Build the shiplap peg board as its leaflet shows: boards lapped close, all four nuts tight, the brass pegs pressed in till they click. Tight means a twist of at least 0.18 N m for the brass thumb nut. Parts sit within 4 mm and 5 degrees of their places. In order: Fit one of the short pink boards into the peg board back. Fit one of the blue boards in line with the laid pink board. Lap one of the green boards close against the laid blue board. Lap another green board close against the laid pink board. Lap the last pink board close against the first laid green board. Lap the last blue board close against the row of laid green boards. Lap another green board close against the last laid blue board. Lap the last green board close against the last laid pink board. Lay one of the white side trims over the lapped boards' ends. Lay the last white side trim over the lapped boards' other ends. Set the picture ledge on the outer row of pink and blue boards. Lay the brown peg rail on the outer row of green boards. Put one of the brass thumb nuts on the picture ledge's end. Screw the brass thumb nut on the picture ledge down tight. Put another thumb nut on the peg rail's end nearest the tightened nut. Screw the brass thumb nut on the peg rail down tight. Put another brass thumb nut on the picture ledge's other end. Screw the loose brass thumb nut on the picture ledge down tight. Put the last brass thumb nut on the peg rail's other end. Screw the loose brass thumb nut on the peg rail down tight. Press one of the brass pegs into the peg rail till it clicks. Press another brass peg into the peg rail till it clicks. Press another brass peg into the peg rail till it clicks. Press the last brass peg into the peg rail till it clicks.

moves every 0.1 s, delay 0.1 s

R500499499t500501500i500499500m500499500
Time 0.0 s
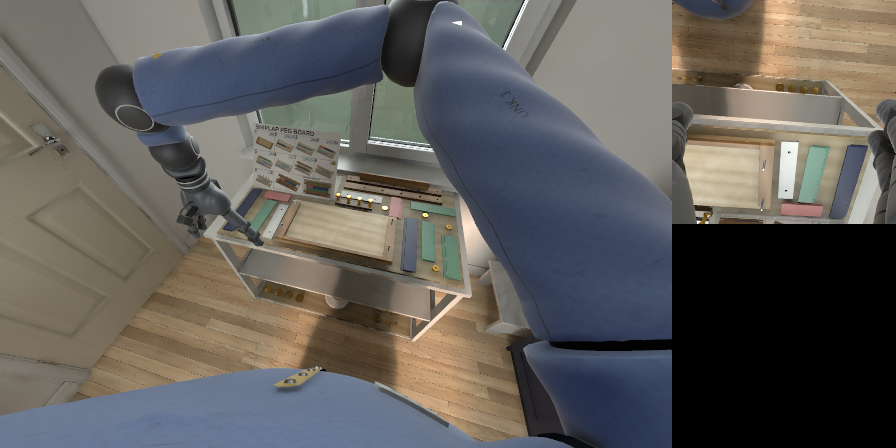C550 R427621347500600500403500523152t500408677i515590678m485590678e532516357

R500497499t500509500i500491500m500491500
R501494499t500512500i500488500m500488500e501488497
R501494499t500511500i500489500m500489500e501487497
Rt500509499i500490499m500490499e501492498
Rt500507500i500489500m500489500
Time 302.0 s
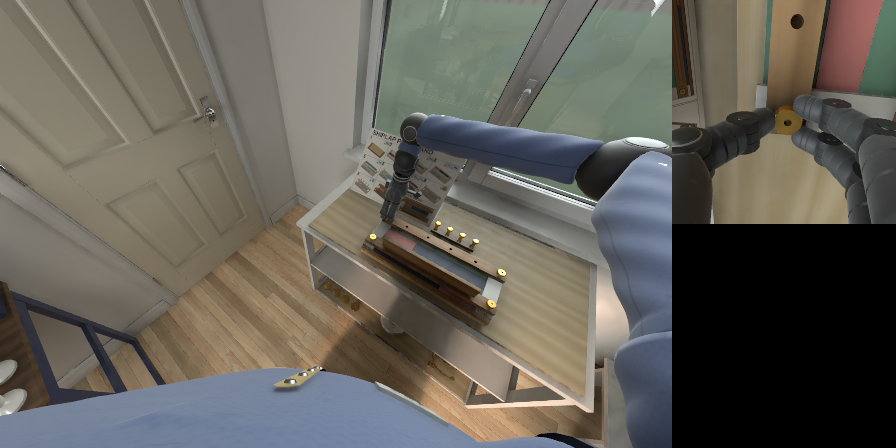C550 R559669410500600500436499423014t500481677i515517677m485518678e637562340

R501498499500545500500e501503499
R501498499500544500500e500493501
R501499499500544500500
R501498499500544500500
R500499498500545500500e500509499
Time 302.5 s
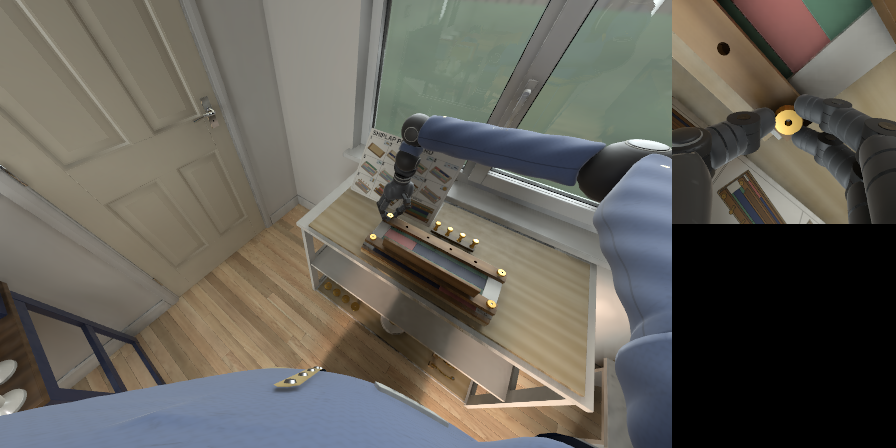C550 R560669410499600500400499495014t500482676i515518677m485518678e638563339

R500499498500544499500e498496502
R500499499499545499500e498493502
R500499499499547500500
R500499499500549500500e500509499
R499499499500548500500e499497501
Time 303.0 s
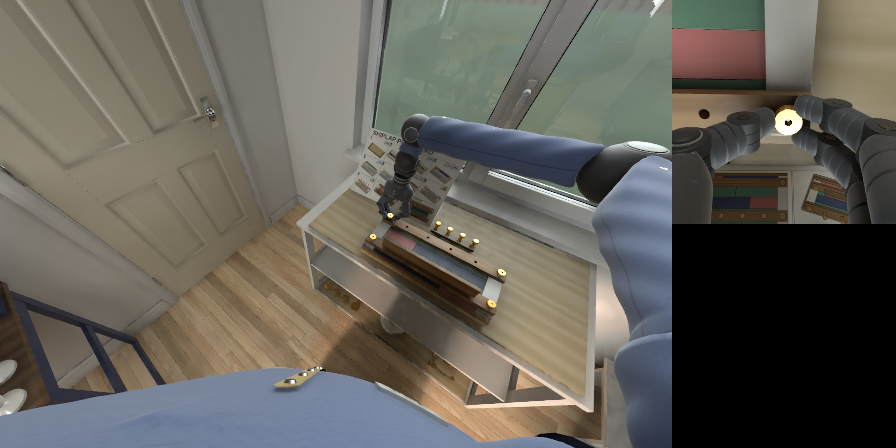C550 R560669409499600500429500570014t500482676i515518678m485518678e638564339

R499499499500546500500e499490502
R499498499500545500500
R499499499500547500500
R499499499499548500500t500508497i500494498m500493498e498510500
R499499499499536500500t500503499i500498499m500497499e497500502
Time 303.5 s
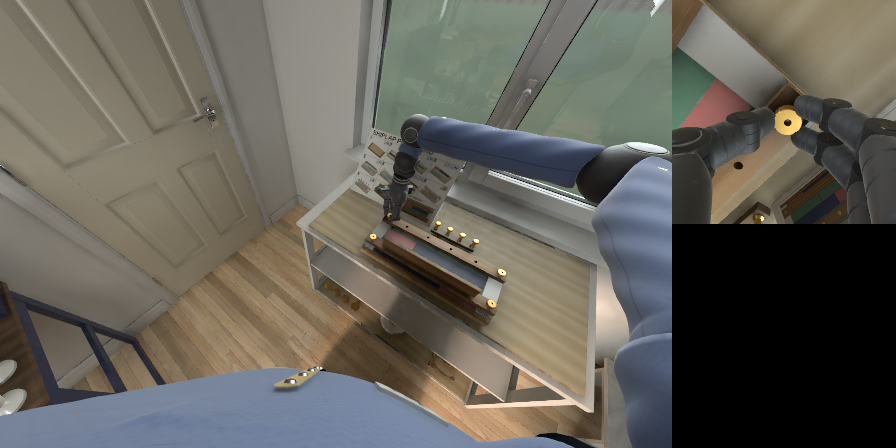C550 R559669409499600500507500600014t500481677i515518677m485518678e638564339

R500499499500518499500t500499500i500501500m500501500e498488503
R501499499500490499500t500498500i500502500m500502500
R501499499500466500500t500497500i500504500m500504500e500488501
R502499499500453500500t500497500i500504500m500505500
R502498499501449500500t500497500i500504500m500503500
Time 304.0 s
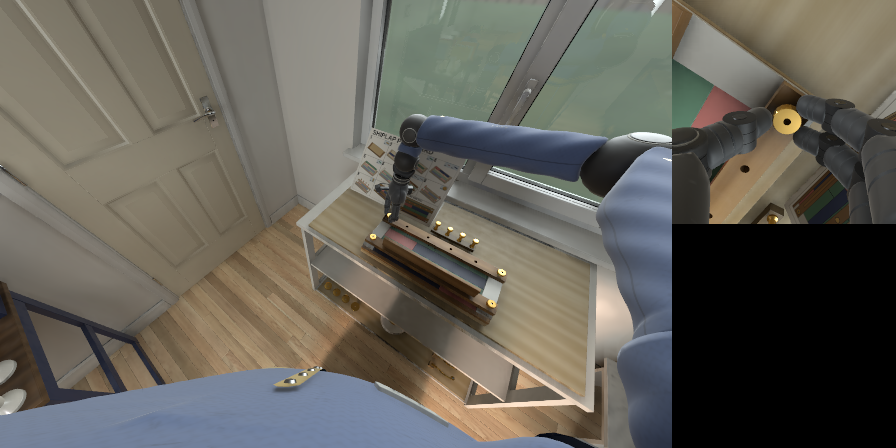C550 R559669409500600500500500600020t500478677i515521677m485520678e638560340

R500499499500449500500m500502500e498487502
R500499500500450500500
R499498501501450500500
R500499500500450500500i500499500
R500498500500451499500t500499499m500501500e496486503
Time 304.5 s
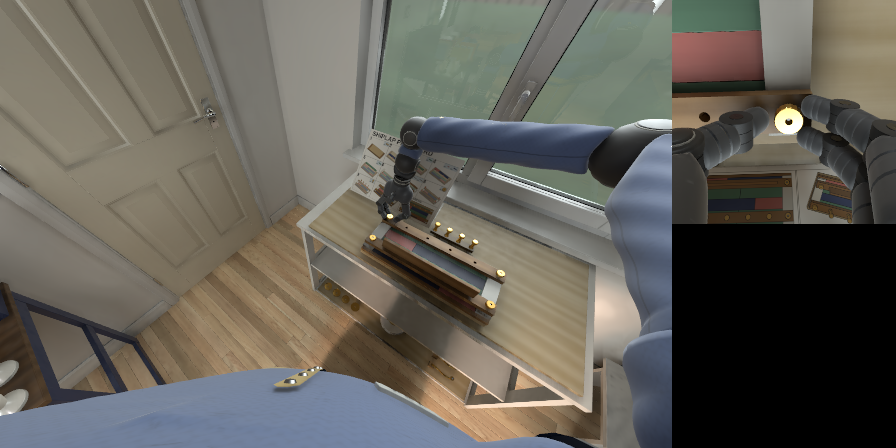C550 R560670409499600500420499560026t500475677i515524678m485523678e637554340

R499497501501451499500i500500501
R499497501500450500500t500499500
R499497501500450500500e493483504
R498499500500449500500
R497498501501448500500
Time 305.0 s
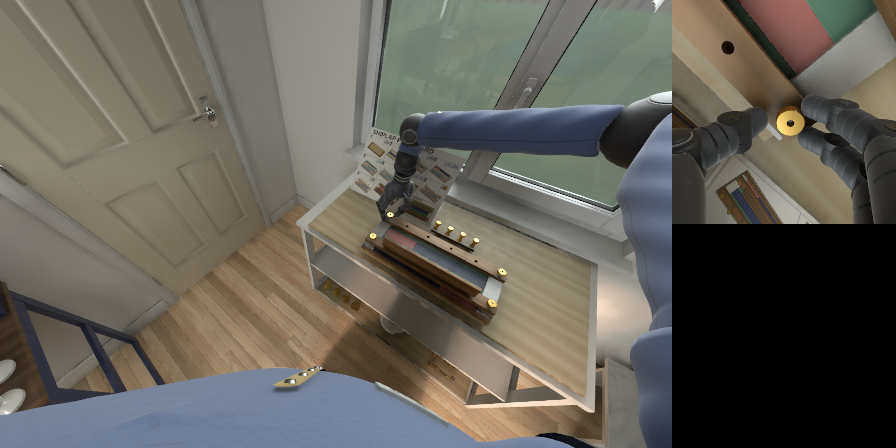C550 R560668410500600500403500474027t500474677i515524678m485524678e635545342

R497500500501448500500
R498498501501449500500e491483504
R497498501500450500500
R497498500500452499500e494493503
R497498499500455500500
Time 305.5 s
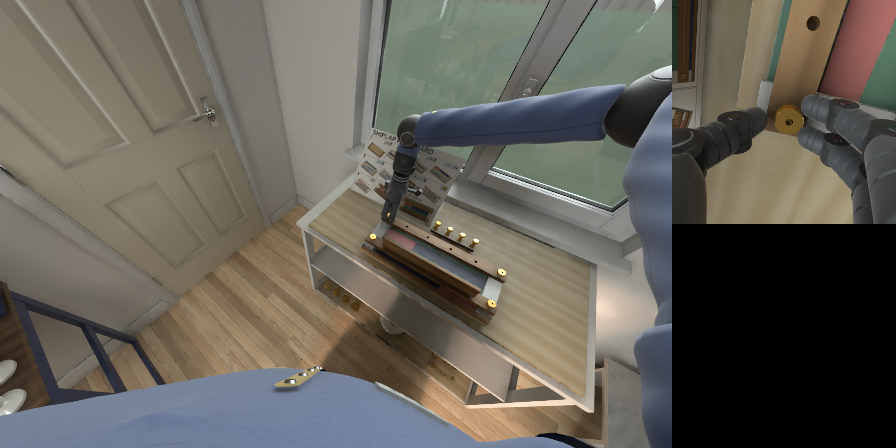C550 R559668411500600499463499407027t500474677i515524678m485524678e631535344

R498499499500454500500
R498498499501451500500
R497498498501449500500e488481504
R497499498501448500500
R497498499500448500500
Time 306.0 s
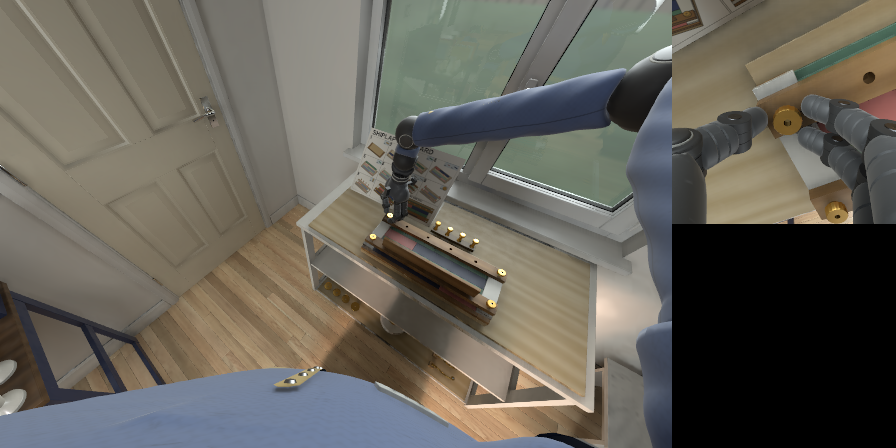C550 R558669410500600500549500413027t500474677i515524678m485524678e627529345

R498499498500448500500
R499498498501448500500
R499499497501448500500e486482503
R499498498500447500500
R499499497500446500500t500506500i500494500m500496501
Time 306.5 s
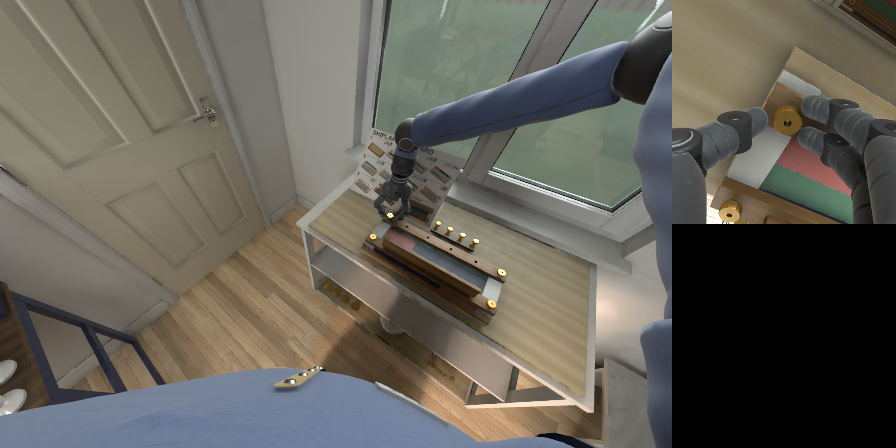C550 R558669410500600500599500489027t500474677i515524678m485524678e621519346

R500499497500447500500
R500499498501453500500i500494500m500495500
R500498499500468500500t500506500i500499500m500494500e496497501
R500498499500483500500t500506500m500498500e506509500
Rt500503499i500495498m500498499
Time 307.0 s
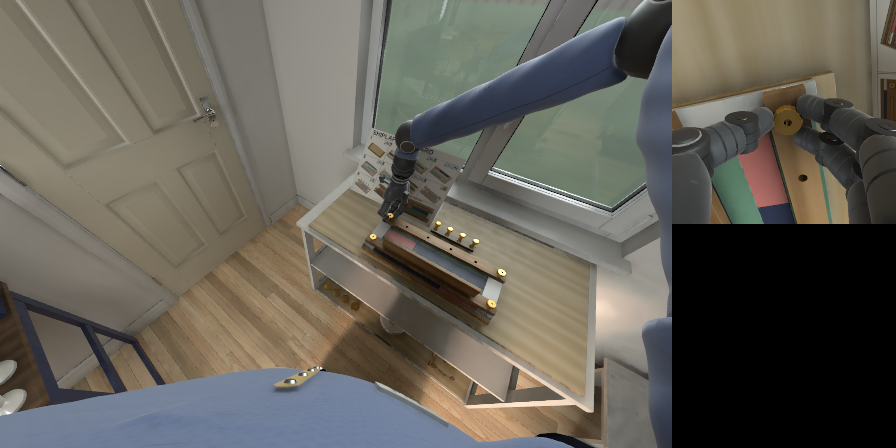C550 R559669409500600500578500562017t500480677i515520679m485519679e615510347

R499499499t500506497i500491497m500495498
R499499499500500500500t500509495i500489496m500493497
hold
Rt500510496i500490497m500492497
hold
hold
R499497499t500511496i500490497
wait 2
R498497500500522500500t500512495i500489496m500492497
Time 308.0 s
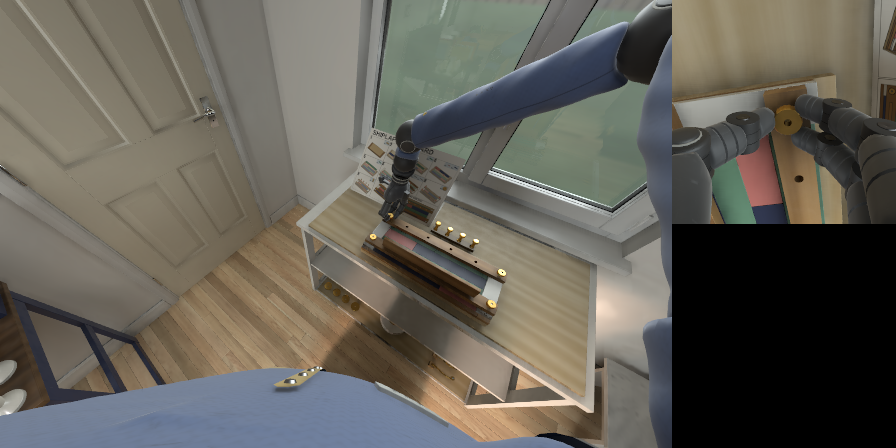C550 R558669409500600500577500564014t500481676i515519678m485518678e616512346

R498497500500544500500
R499497501500553500500
R499497501500552500500
R499497502500552500500
R499497502500552500500e508520500
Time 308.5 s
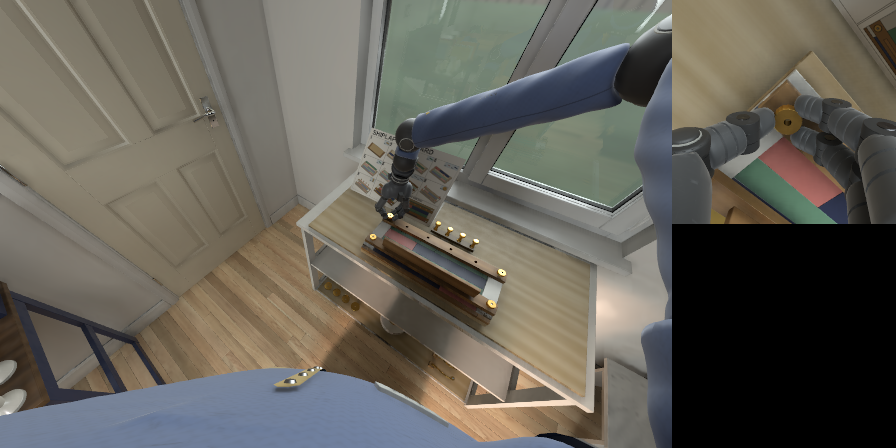C550 R558669409500600500600500501014t500481676i515518678m485517678e622520345

R499496502500552500500
R500496501500552500500
R500496501500552500500
R501497501499552500500
R501496501499552500500e506519499
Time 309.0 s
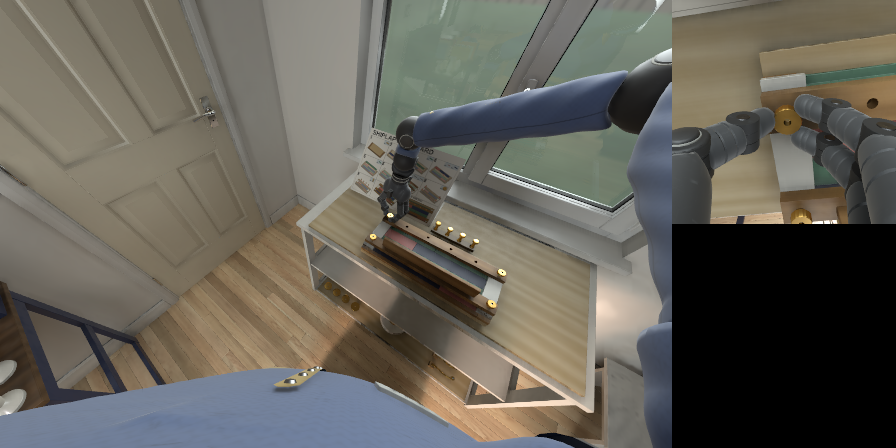C550 R558669410500600500559500419014t500481676i515518678m485517678e629531344

R501496501500552500500e505518499
R501497500500552499500e506516498
R501497500500552500500
R501496500500552500500
R501497499500552500500
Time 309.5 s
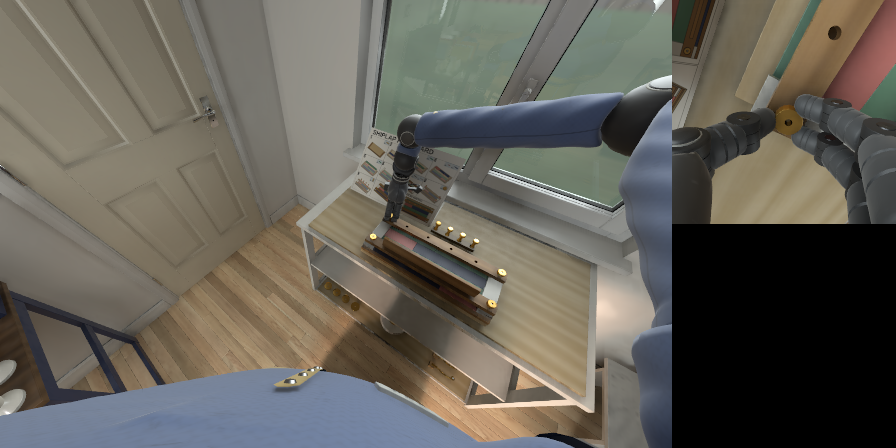C550 R559668410500600500469500405014t500482676i515519679m485518678e633540343

R501497499500551500500
R501497499499550500500
R500497499499550500500e502512500
R500497498500549499500
R499496498500549499500
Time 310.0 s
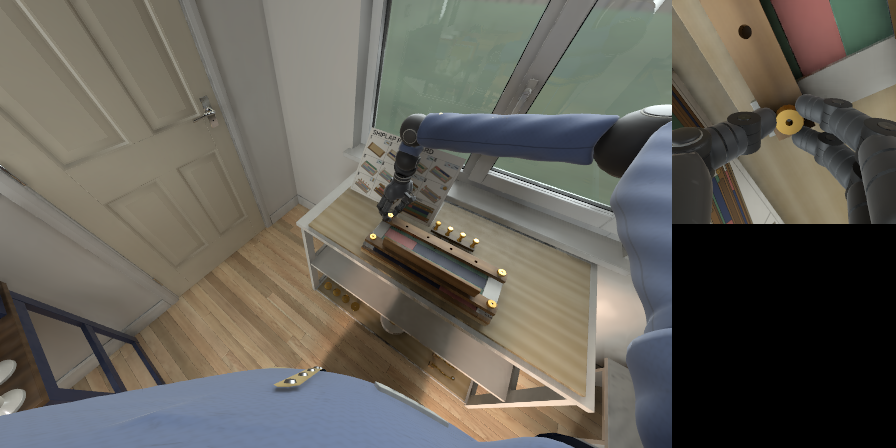C550 R560669410499600499405499468014t500483676i515519679m485518678e636549341

R499497498500550500500
R499497499500550500500e501513499
R499497498500550500500
R499497499500550500500
R499497499500550500500e501513498
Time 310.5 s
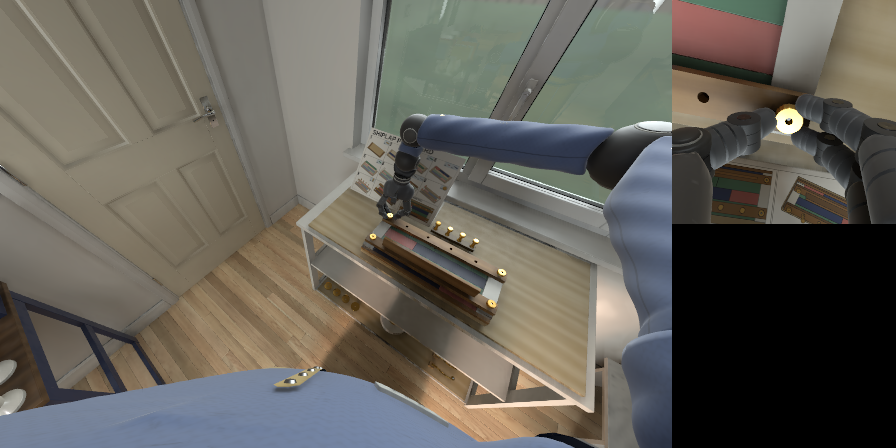C550 R560669409500600500417500555014t500482676i515519679m485518678e638556340

R498497499500550500500t500510496i500487495
R498497499500550500500
R498497500500550500500e499510500
R498497500500550500500i500488496m500493498
R498497500500540500500t500505498i500495498m500497499e498503501
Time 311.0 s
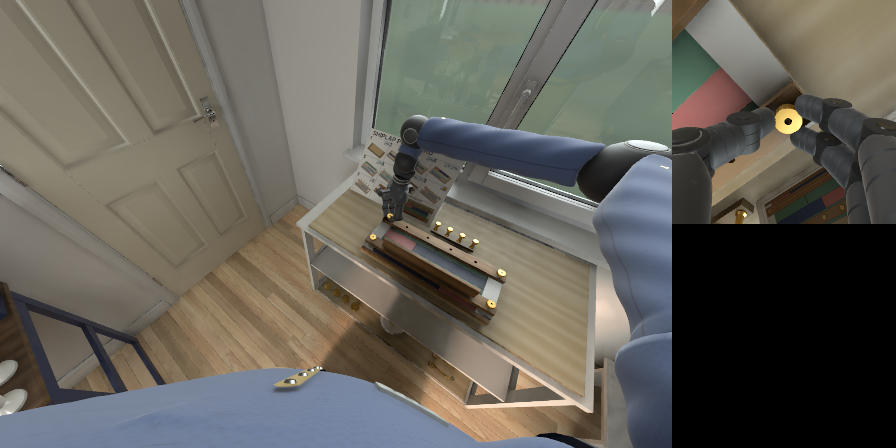C550 R559669409500600500493500600014t500481676i515518678m485517677e638563339

R499497499500525500500t500501500i500501500m500501500e499490502
R499497499500499500500t500499500i500503500m500502500
R500497499500471500500t500498499i500504500m500504500e499486502
R500498500500454500500t500497499i500504500m500505500
R500498500501450499500t500496499i500504499m500506500
